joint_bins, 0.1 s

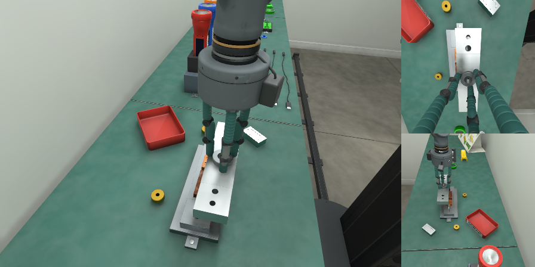R joints -8 -31 47 109 -7 28 -101, 497 250 136, 0 0 -100, -73 -68 0, 39. Torso joints 864. Camera 472 563 462, 16 -73 -66, -97 -24 2

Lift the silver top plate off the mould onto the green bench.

125 123 135 135 132 113 139 58 128
